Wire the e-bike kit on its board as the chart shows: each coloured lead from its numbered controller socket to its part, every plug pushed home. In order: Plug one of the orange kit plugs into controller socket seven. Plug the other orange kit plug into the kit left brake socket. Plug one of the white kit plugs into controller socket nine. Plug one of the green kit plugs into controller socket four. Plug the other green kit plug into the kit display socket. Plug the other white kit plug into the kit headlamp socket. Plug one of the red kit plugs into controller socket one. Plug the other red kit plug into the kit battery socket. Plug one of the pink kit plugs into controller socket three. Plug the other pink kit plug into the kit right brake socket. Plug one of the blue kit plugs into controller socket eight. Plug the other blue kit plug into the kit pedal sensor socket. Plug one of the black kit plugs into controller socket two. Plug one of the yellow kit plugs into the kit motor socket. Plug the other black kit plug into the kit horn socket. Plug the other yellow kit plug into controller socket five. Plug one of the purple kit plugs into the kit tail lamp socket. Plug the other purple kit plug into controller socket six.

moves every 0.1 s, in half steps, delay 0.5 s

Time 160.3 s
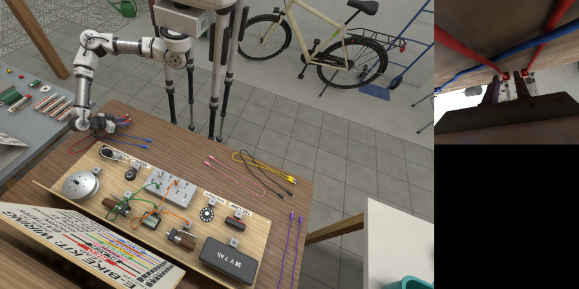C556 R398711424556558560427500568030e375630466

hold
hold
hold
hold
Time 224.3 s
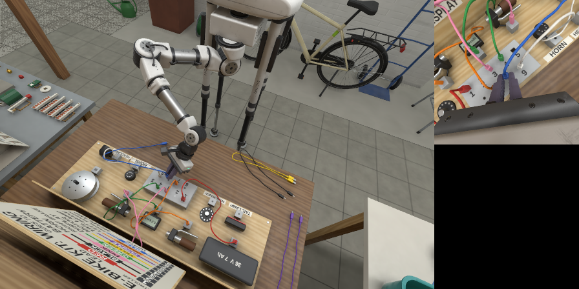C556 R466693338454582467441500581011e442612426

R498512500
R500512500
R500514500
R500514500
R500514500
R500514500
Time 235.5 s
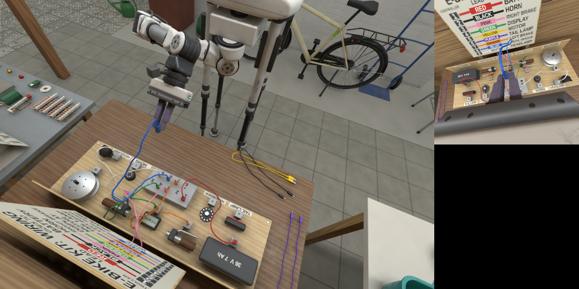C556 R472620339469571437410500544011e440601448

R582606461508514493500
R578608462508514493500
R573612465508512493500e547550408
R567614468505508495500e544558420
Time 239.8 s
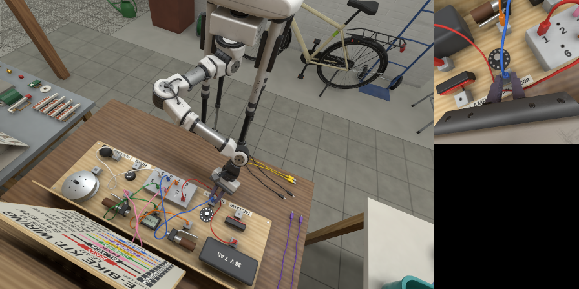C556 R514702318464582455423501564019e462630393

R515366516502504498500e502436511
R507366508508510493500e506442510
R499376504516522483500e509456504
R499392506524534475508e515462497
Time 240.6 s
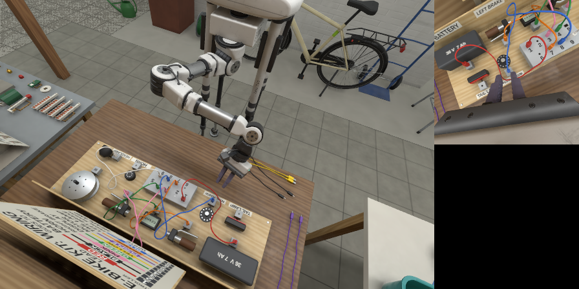C556 R519667324465585462427501569019e463614395

R597498515517542459500
R598500511515542458500
R595504513511542457500
R593512513510542455500
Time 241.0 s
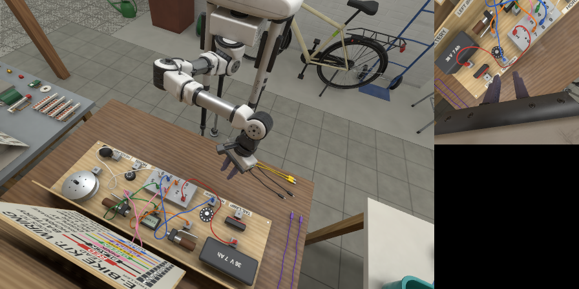C556 R526656329479597488450500587027e468609393

R589522514506542454500
R583536514502542453500
R575552515498542454500
R565564512494542454500
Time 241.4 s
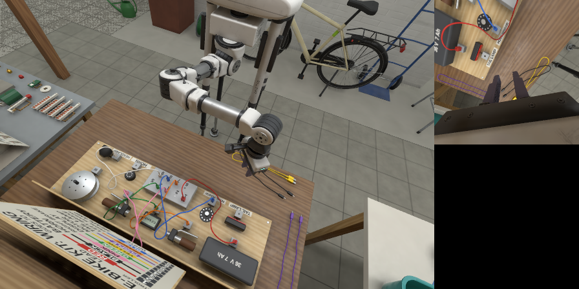C556 R545656332506600501478500597027e472616387

R555572512492542455500
R546578512488542454500
R542582513483542455500e461622557
R538584513481542457500e475642564
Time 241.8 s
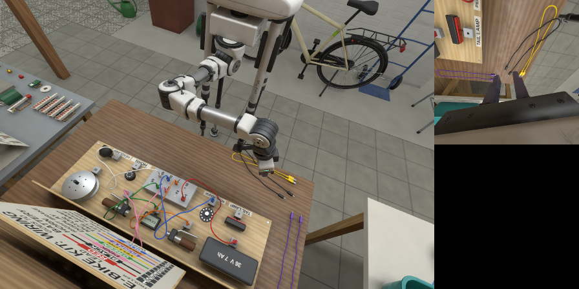C556 R562662334536593497507500600027e469628388

R536582514480540461500e491646568
R534576514481534467500
R526566512486522479500
R517556508492510490500
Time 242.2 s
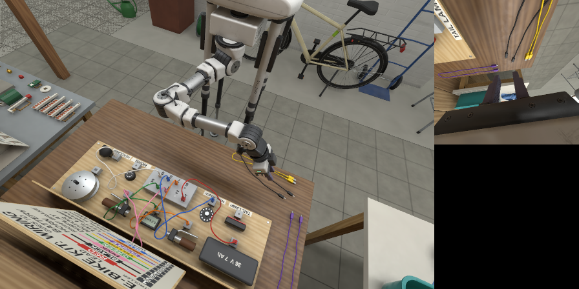C556 R572677336559577477537500593027e460648396

R505536503497504497500
hold
hold
R500500500
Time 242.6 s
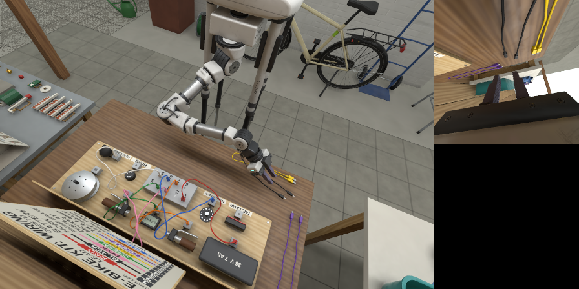C556 R578693338566559454557500582027e461675409

hold
hold
R513504489
R530508476502498498500
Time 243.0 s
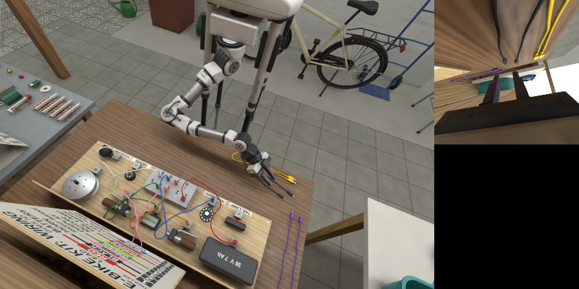C556 R579697339566557452559500581027e462679411

R549518464
R557526455502496498500
R552542460
R535552471500498500500
R517548487
R507534495
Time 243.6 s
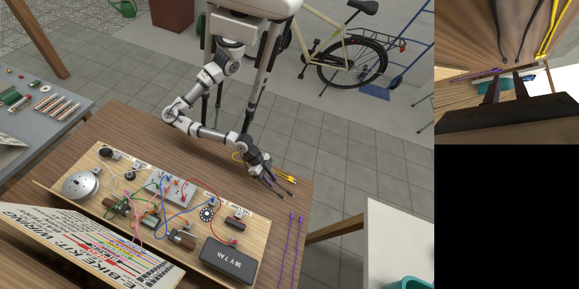C556 R583698336567557453558499581027e466679406

R502520500
R500516500
hold
hold
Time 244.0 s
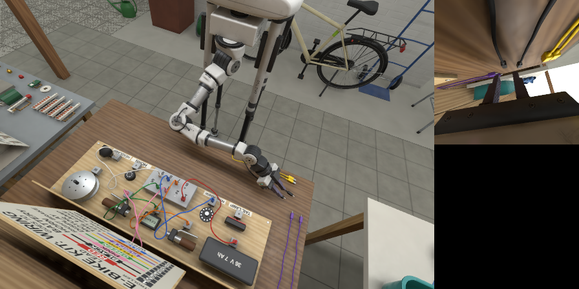C556 R592707329568558455557498582027e474682401

hold
R500502500500500500473
hold
hold
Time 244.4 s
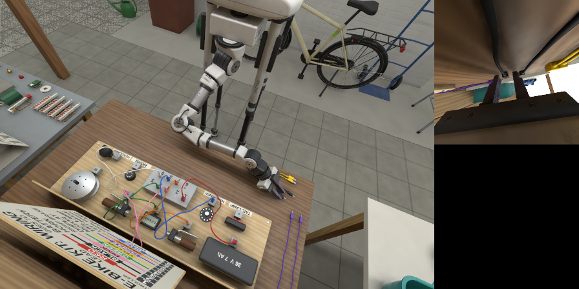C556 R592711329568558454557498582027e475684402

hold
hold
hold
R500502500
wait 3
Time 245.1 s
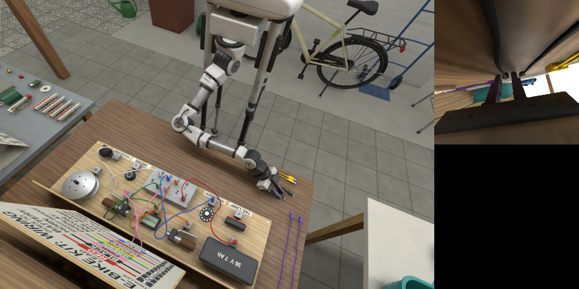C556 R592711328568557454557498582011e475684402

R496474499500500502500e492480490
R490444500499498504500e484458480
R474410496505490513500e475410457
R458392495513480523500e471370444
R446382492517472533500e478348442
R442380493518468537500e493350449
R440380495518466539500e510366457
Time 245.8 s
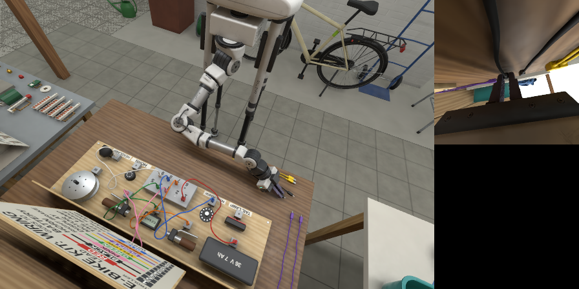C556 R591706328567558454557499582011e473680401

R438378494516466540500
R425386496513466542500
R409398494511464543500
R387422493508464545500
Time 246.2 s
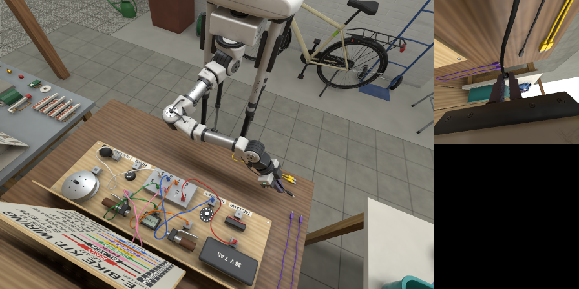C556 R581684327560574471542501591011e469654390

R369448491506464546500
R354474492504464548500
R350492491501464549500
R348502491497464549500
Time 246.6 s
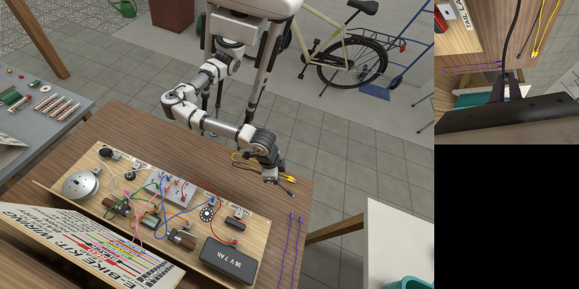C556 R567662327541591491519501598011e472630385

R346504490495464548500e470440541
R346504492492464547500e464440549
R348504493490464547500
R350506493486464544500
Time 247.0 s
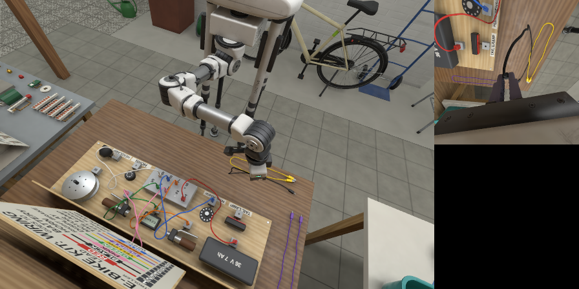C556 R540655325512599500494501600011e470617388

R352510492485466542500e443496561
R362526494481466541500e441510565
R379552493482468537500
R411584495483474529500
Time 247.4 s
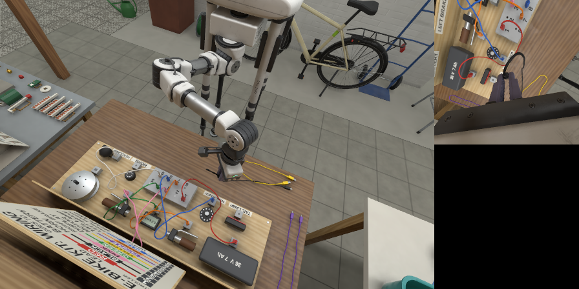C556 R510656324481598493469500595011e463607397

R443610498488484518500
R476622499494492509500
R492616500
R502592500e497552487
